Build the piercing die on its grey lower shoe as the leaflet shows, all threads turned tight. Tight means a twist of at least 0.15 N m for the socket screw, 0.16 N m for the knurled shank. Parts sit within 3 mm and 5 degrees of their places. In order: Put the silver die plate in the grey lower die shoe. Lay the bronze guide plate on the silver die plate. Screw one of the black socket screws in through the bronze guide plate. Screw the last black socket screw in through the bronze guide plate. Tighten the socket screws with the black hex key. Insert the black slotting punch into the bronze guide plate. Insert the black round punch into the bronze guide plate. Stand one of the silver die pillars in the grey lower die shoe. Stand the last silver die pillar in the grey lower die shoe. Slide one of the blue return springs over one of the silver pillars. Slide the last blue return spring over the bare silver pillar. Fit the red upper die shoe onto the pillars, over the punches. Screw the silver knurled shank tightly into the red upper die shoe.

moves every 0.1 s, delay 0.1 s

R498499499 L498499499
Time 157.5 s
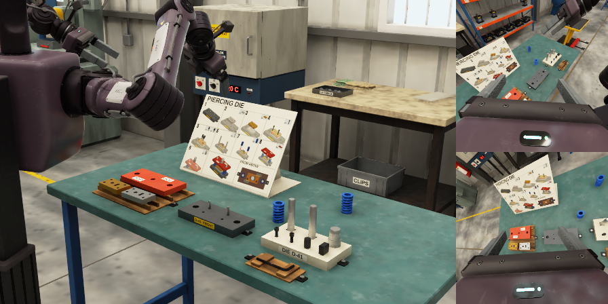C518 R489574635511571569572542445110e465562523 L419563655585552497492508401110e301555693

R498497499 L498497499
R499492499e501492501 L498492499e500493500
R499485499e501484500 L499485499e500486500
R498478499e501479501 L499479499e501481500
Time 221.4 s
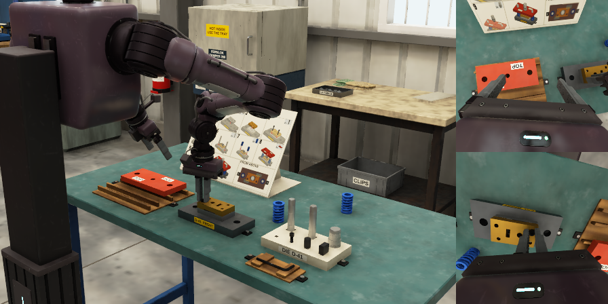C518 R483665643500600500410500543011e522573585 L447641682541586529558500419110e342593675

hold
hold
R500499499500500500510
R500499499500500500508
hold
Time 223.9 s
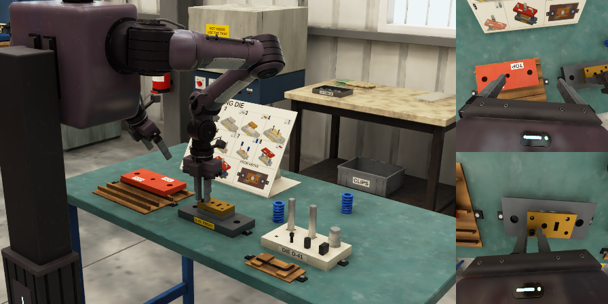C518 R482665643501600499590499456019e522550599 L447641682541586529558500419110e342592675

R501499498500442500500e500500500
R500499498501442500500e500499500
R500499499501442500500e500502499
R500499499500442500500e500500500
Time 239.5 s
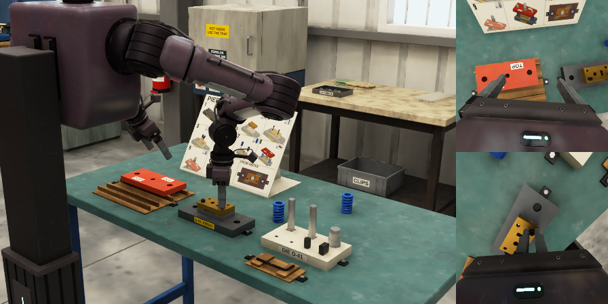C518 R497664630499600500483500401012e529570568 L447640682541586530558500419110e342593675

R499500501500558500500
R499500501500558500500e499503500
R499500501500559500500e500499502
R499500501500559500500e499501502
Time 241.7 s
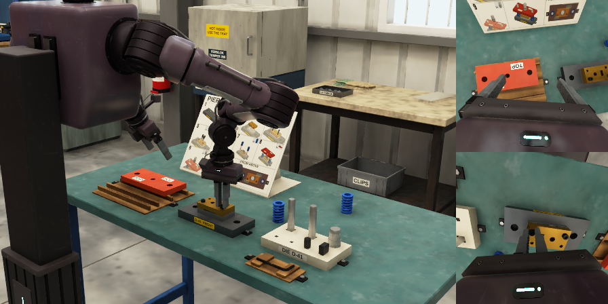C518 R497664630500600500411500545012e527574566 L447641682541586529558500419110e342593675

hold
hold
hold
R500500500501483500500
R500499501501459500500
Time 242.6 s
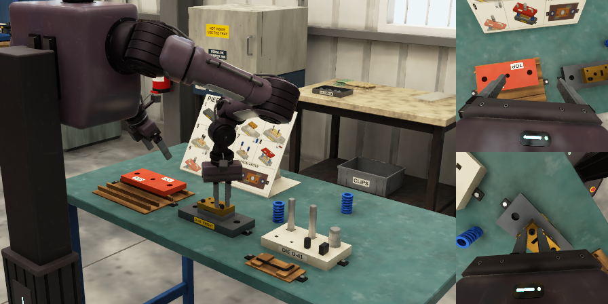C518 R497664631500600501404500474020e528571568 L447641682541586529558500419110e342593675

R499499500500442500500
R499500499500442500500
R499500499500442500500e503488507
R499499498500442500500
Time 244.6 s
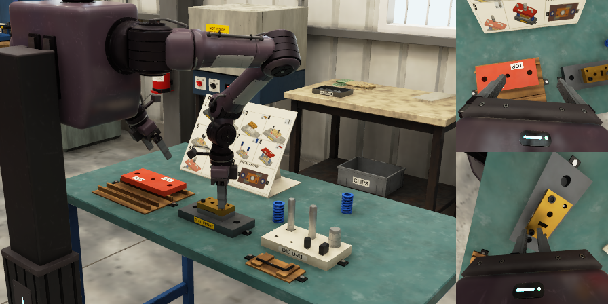C518 R497664630501600500501500600020e530546585 L447641682541586529558500419110e342592675

hold
hold
R500500498
hold
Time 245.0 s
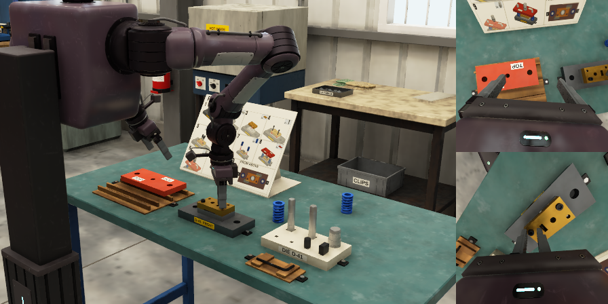C518 R497664631501600500484500599020e529545586 L447641682541586529558500419110e342592675

hold
R500500498
hold
R500500498
hold
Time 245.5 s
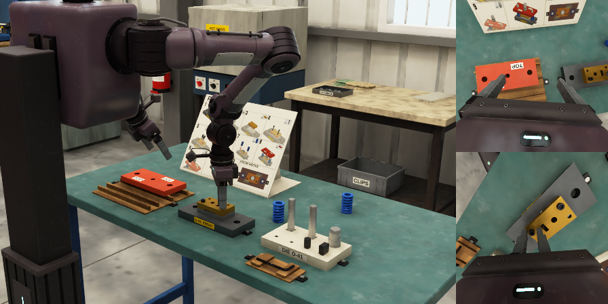C518 R497664630501600500485500599020e529545585 L447641682541586529558500419110e342592675

hold
R500499499500500500480
hold
hold
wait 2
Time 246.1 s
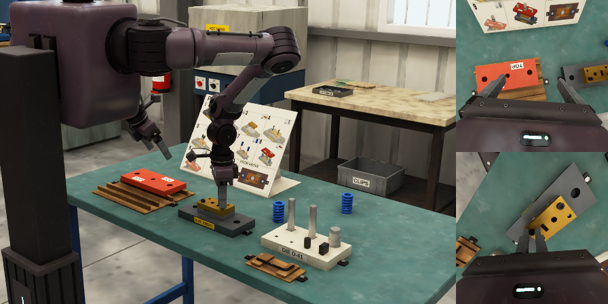C518 R497664630501600500485500599012e530545585 L447641682541586529558500419110e342592675

hold
R500500498500504500500
R500500498500524500500
R500500498500546500500
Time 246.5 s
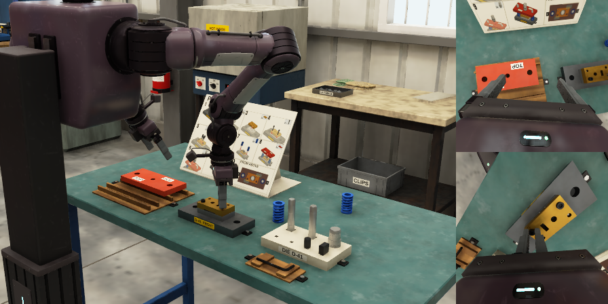C518 R497664630501600500492500600011e530545585 L447641682541586529558500419110e342592675

R499500498500557500500
R499500499500558500500
R499500499500558500500
R499500499500558500500
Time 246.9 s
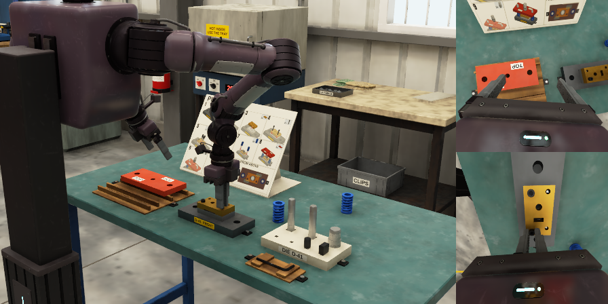C518 R497664630500600499569501572011e531551580 L447641682541586529558500419110e342592675

R500500499500558500500
R500500499500558500500
R500500499500558499500
R500500499500558499500e499510495
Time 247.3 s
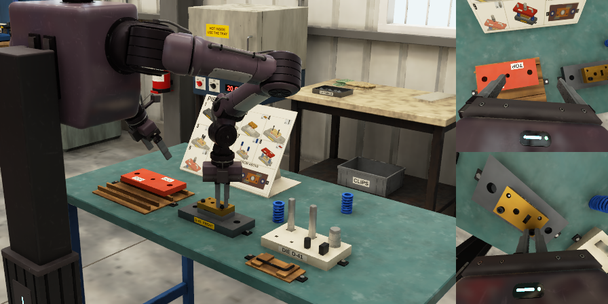C518 R497664630499600499600501492011e531558576 L447641682541586529558500419110e342592675

R500500499500559500500
R500500499500559500500
R500500499500558499500
R500500499500558499500
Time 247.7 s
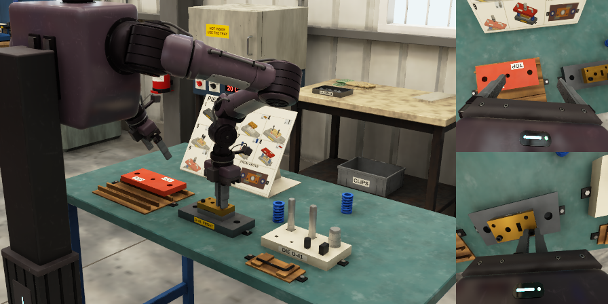C518 R497664630499600500557500418011e530563572 L447641682541586529558500419110e342593675

R500500499500558500500e498508495
R500500499500558500500
R500500499500558500500
R500500499500558500500
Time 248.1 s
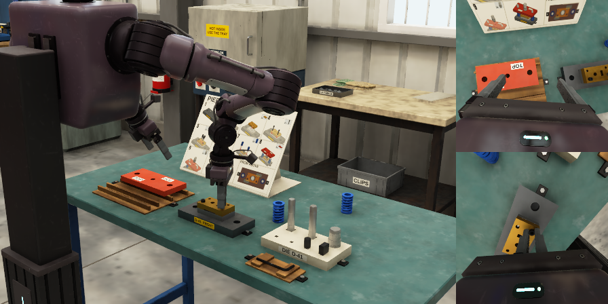C518 R497664630499600500472500404011e529567569 L447641682541586529558500419110e342592675

R500500499500558500500
R500500499500559500500e497508498
R500500499500559500500
R500500499500558500500
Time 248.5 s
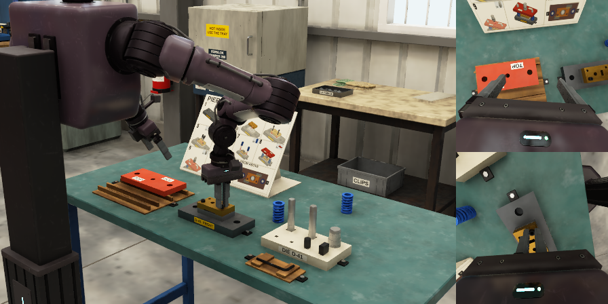C518 R497664630500600501404500472010e528572567 L447641682541586529558500419110e342593675

R500500499500558500500e499502501
R500500499500554500500
R500500499500534500500e500500502
hold
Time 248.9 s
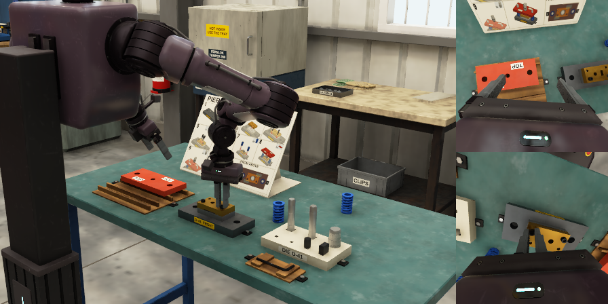C518 R497664630500600501408500540010e527574566 L447641682541586529558500419110e342593675

hold
R500500499500500500500
R500500499500500500510
R500500499500500500509
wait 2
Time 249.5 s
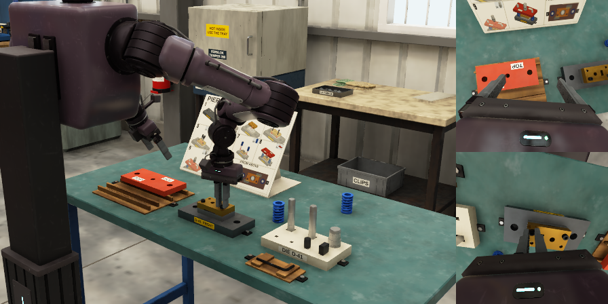C518 R497664630500600501410500544013e527573566 L447641682541586529558500419110e342593675

R499499499500496500500
R499499499500475500500
R499499499500453500500
R499500499500444500500
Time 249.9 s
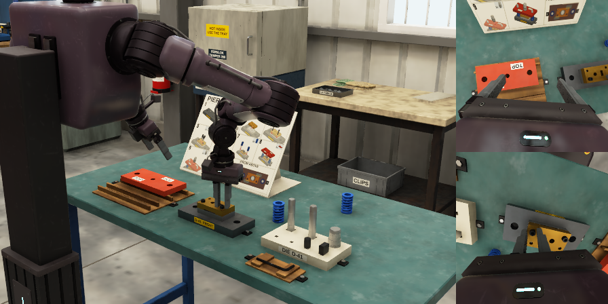C518 R497664630500600500404500529019e528573567 L447641682541586529558500419110e342593675

R499499500500442500500e504489507
R499499499500442500500
R499499499501442500500
R499500499500441500500
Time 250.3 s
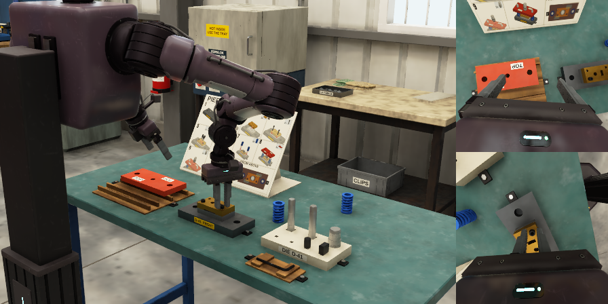C518 R497664630500600500416500446019e529568569 L447641682541586529558500419110e342593675

R500499499500442500500e502488510
R499499499500442500500
R499499499501442500500
R499500499500442500500
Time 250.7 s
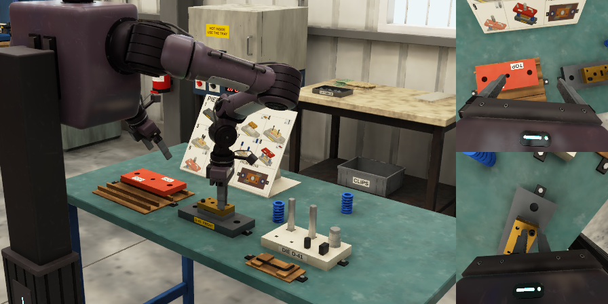C518 R497664630499600500489500401019e530564572 L447640682541586530558500419110e342593675

R500499499500442500500
R500499499500442500500e501488510
R499499499500441500500
R499499499500442500500
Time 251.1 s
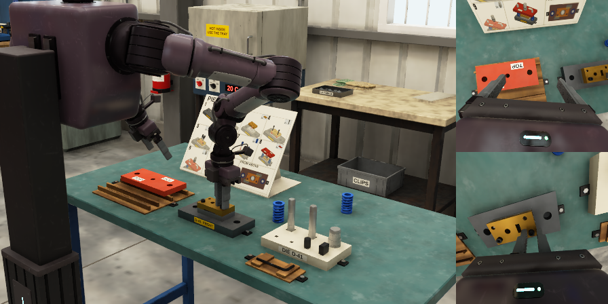C518 R497664630500600499570500429019e531559575 L447641682541586529558500419110e342593675

R500500499500442500500e500487510
R500500499500442500500
R500499499500442501500
R500499499500442501500
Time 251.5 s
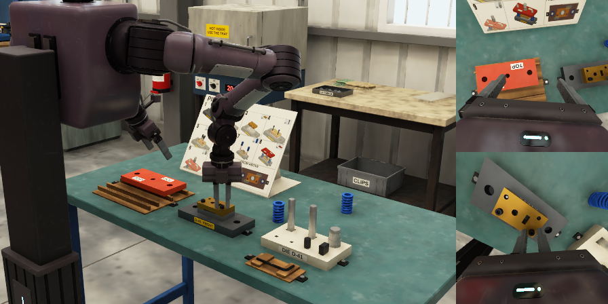C518 R497664630500600499600500510019e531554579 L447640682541586530558500419110e342592675

R500499499501442500500e498484512
R500499499501442500500e498491508
R499499499500442500500
R499500499500442500500
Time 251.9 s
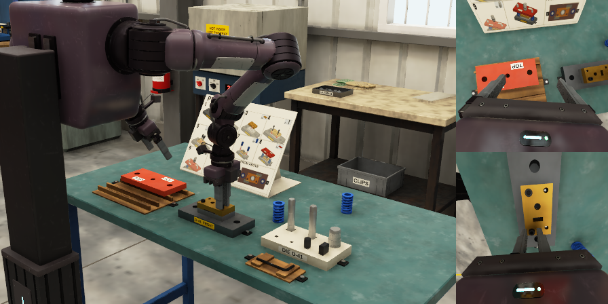C518 R497664630501600500556500583019e530548582 L447641682541586529558500419110e342592675

R500500500500445500500
R500499500500466500500
R500499499
hold
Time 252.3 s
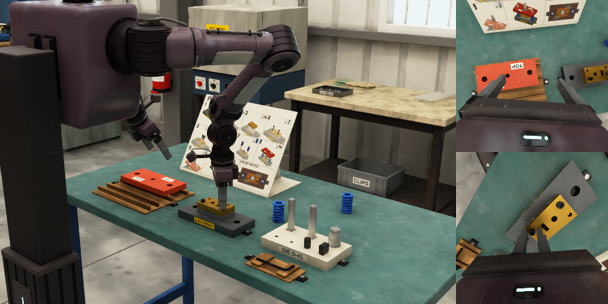C518 R497664630501600500486500599019e529544586 L447641682541586529558500419110e342592675

R499500498500500500500
hold
R500499499500500500480
hold
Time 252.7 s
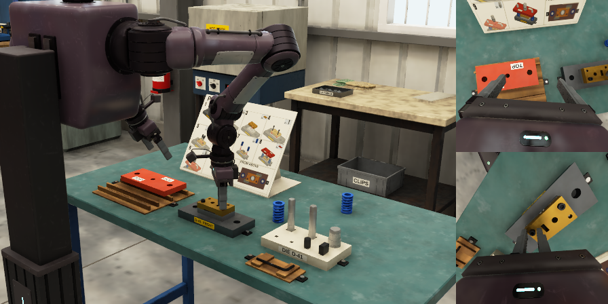C518 R497664630501600500484500599019e529544586 L447641682541586529558500419110e342592675

hold
hold
R499500499
hold
R499500498500504500500
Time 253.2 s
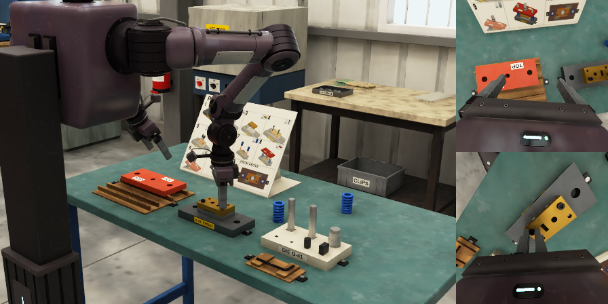C518 R497664630501600500484500599011e529544586 L447641682541586529558500419110e342592675

R499500498500525500500
R499500498500547500500
R499500498500556500500
R499500499500558500500
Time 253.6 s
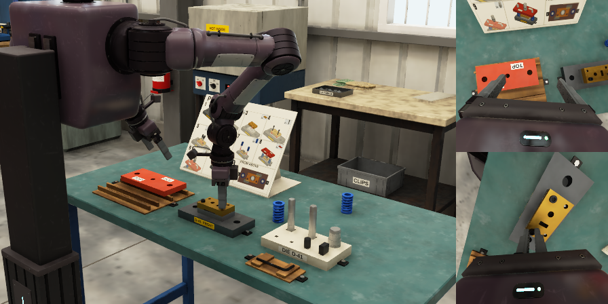C518 R497664630501600500521500598010e530547583 L447641682541586529558500419110e342592675

R499500499500558500500
R499500499500558500500
R499500499500558500500
R499500499500558500500
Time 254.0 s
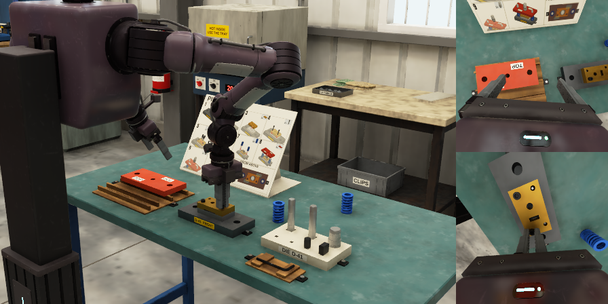C518 R497664630500600499593500536010e531555577 L447641682541586529558500419110e342592675

R500500499500558500500
R500500499500558500500e499511494
R500500500500559500500
R500500500500559500500
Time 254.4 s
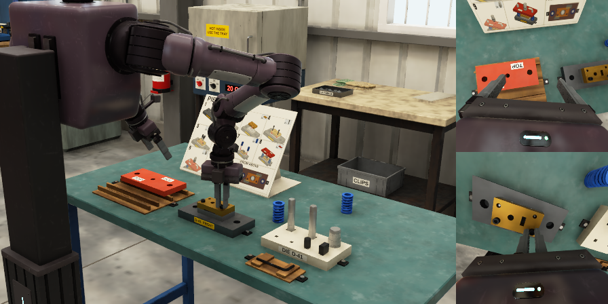C518 R497664630500600499592500460010e531559575 L447641682541586529558500419110e342593675

R500500499500558500500
R501500499500558500500e498509495
R501500499500558500500
R501500499500558500500
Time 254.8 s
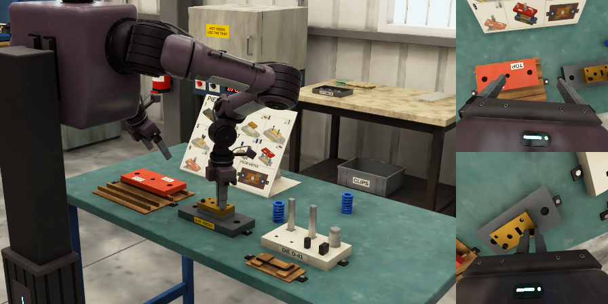C518 R496664630499600500527500404010e530564571 L447641682541586529558500419110e342593675

R501500499500558499500
R501500499500558499500
R501500498500558500500e497508497
R501500498500558500500
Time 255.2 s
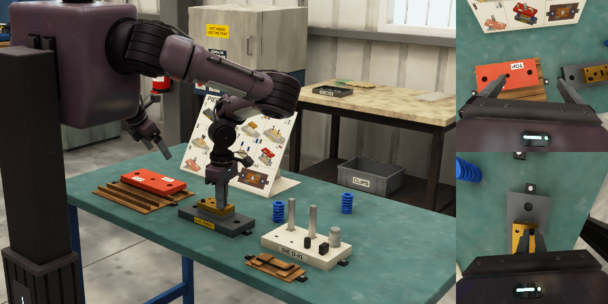C518 R497664630500600501442500418010e529569568 L447641682541586529558500419110e342593675

R501500498500558500500
R501500498500558500500
R501500498500558500500e497506500
R500500498500554500500e500498504
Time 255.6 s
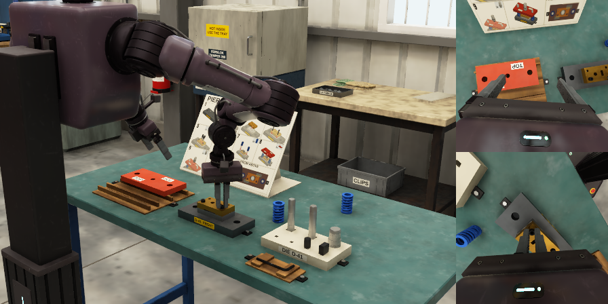C518 R497664630500600501400500493010e527573566 L447641682541586529558500419110e342593675

R500500498500534500500
hold
hold
R500500498500500500500
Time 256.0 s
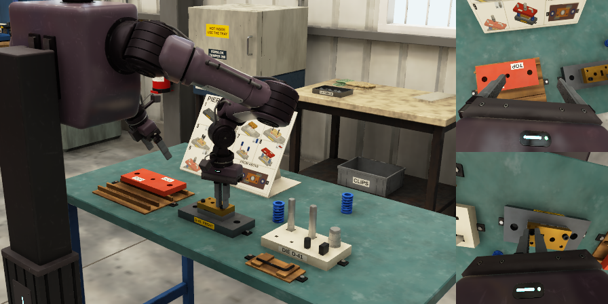C518 R497665630501600501410500544010e527573566 L447641682541586529558500419110e342592675

hold
hold
R500500498500499500510
R500500498500499500509
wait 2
